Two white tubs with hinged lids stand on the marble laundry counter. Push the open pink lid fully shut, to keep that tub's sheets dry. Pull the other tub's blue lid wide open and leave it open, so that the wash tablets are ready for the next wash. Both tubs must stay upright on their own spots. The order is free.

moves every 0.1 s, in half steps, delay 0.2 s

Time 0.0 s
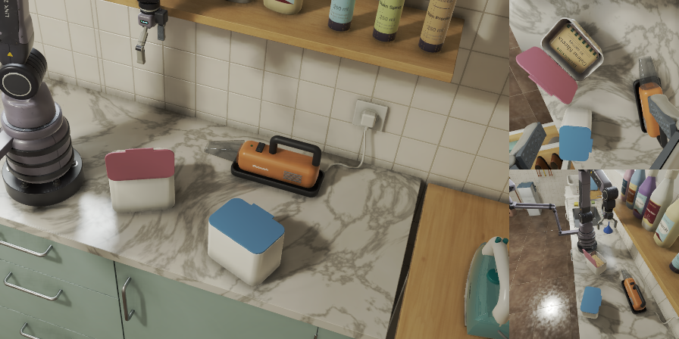C543 R456707563501600500532500595092

hold
R499510487504508503500
R498528467507522505500
R494548444512538509500
R492564429515550515500
R493572422519554517500
R492576420519556517500
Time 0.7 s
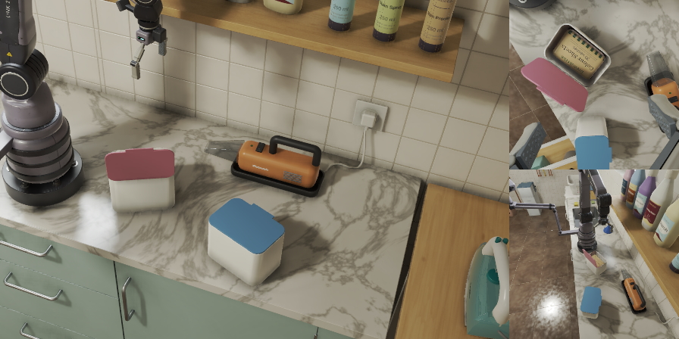C543 R455714554496600507550496586092

R491580423518558515500
R491582427518558515500
R494586432519556517500
R494590437519556517500
R495582450515550515500
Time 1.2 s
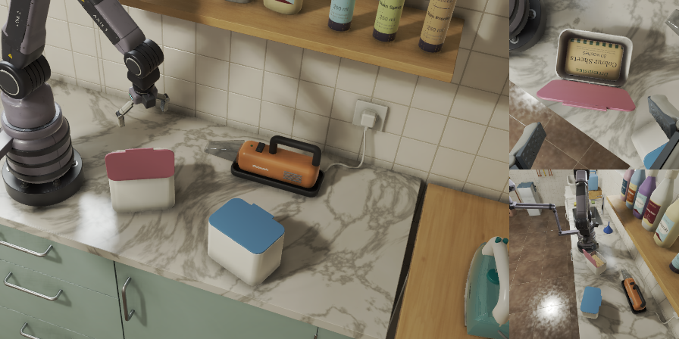C543 R453737532491595531590495544092

R497564465510538510500
R499540482506522506500
R499518494
R499504498500502500500
hold
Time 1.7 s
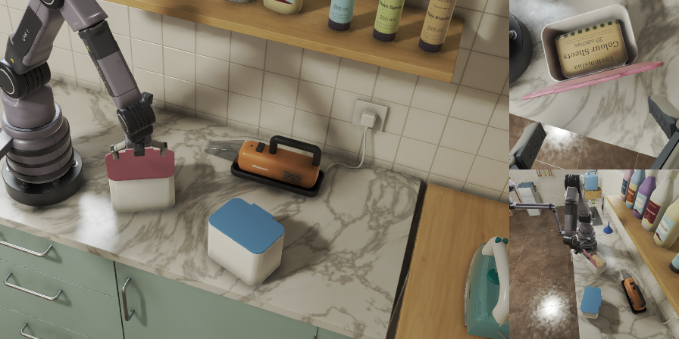C543 R452752524493591542599500516092

hold
R501514506
R501540513500502500500
R498548529
R494538547
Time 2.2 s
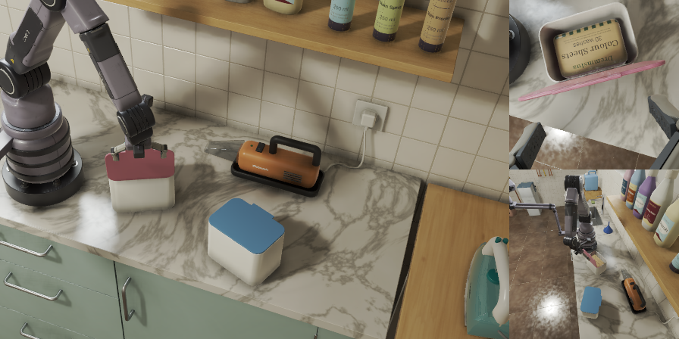C543 R452754525494591542599500516092

R491522558
R490510563501500502500
R488508569503500501500
R488516573503502501500
R488528573503502501500
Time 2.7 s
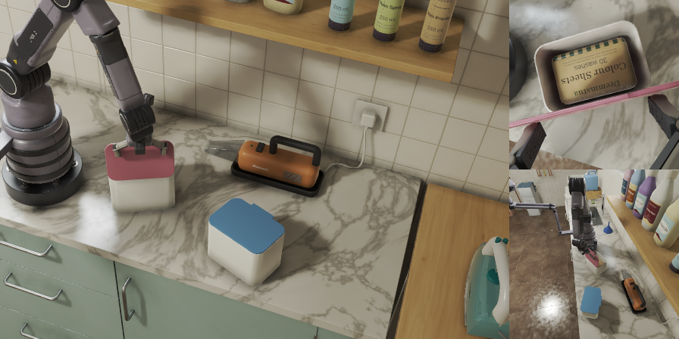C543 R450761538493590542599500515092

R490540568503500501500
R491550558504500500500
R491558546
R494556533503500501500
R497548520
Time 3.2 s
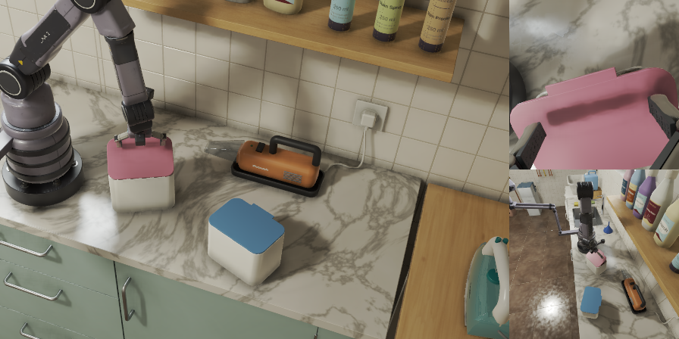C543 R448771556493589545599500514092

R499536510
R498526505502500499500
R499514503
hold
hold
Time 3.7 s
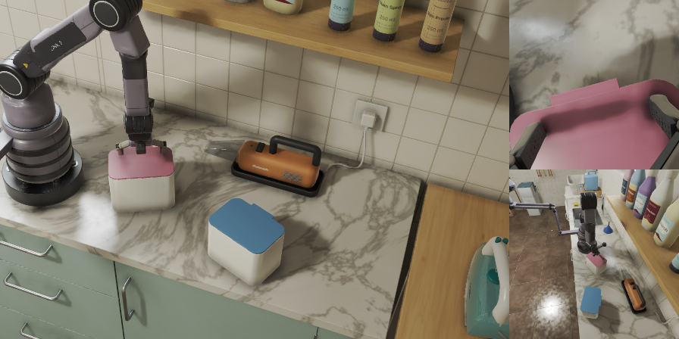C543 R447781560494588546599500514092

R516488491501508502500
R537464479501516502500
R566450463500524500500
R587450447500530500500
R600460437500532500500
R605470434500532500500
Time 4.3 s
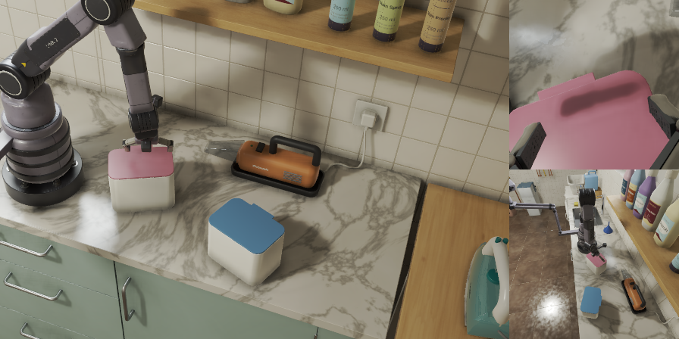C543 R454775556498588547600500504092

R608478435500532500500
R608484435500532500500
R608492435500532500500
R608496435499532498500
R607502433499532498500
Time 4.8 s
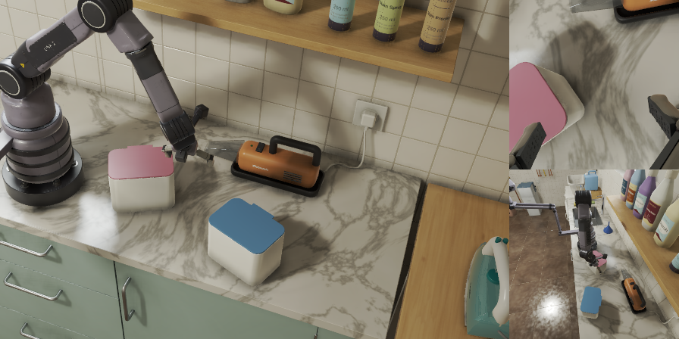C543 R482767538511588546597501475092

R607506433499534498500
R608512435500534500500
R604518437500532500500
R584522449499526498500
R560522464499518498500
